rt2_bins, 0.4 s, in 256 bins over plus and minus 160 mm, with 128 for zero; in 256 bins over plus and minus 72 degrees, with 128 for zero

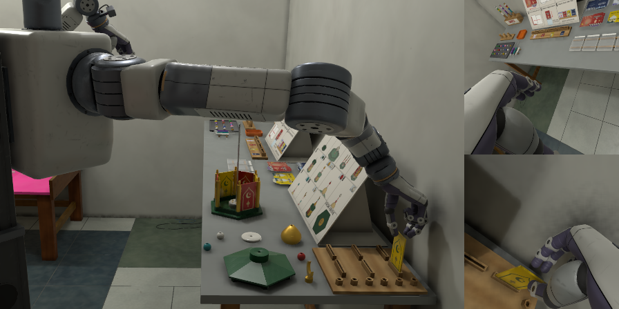R 558 -595 105, -8 -7 -99, 68 -73 0, 17, tips 15 31 125, 24 62 125, 6 63 125, -10 40 66, -21 39 59. L 503 368 404, 0 0 -100, -100 0 0, 96, tips 15 12 123, 21 -106 124, 4 -106 125, -13 -107 122, -28 -104 102. Base. Camera -420 -868 528, 75 60 -27, 63 -77 4

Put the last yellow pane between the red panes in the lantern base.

0 128 128 119 128 128 128 217 128 127 128 128 127 128 128 127 128 128 128 129 128 127 128 128 128 128 128 128 128 0 128 128 128 128 128 128 128 128 128 128 128 128 128 128 128 128 128 128
